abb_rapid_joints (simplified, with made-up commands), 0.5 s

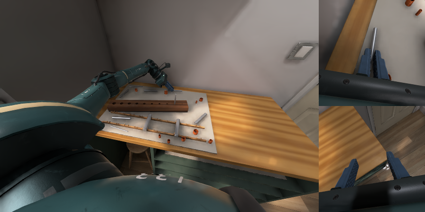R joints 121 79 -97 120 -99 78 42, 472 -351 233, 64 -1 -77, 0 -100 1, 60. L joints 73 43 -69 44 -63 69 -73, 647 324 25, 33 -62 -71, -89 -46 -1, 8. Torso joints 266. Base. Head 35 42. Camera 99 47 419, 61 42 -67, 57 -82 0
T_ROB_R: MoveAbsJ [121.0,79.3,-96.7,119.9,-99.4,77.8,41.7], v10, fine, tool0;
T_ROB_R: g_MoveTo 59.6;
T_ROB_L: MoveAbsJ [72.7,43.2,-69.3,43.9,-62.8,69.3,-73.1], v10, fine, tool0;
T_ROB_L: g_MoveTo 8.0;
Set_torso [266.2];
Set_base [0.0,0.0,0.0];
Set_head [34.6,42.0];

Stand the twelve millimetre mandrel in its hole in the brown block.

T_ROB_R: MoveAbsJ [121.1,79.2,-96.6,119.8,-99.3,78.0,41.6], v10, fine, tool0;
T_ROB_L: MoveAbsJ [75.5,62.5,-75.7,83.8,-78.6,49.8,-67.1], v400, fine, tool0;
T_ROB_L: g_MoveTo 0.0;
Set_torso [265.0];
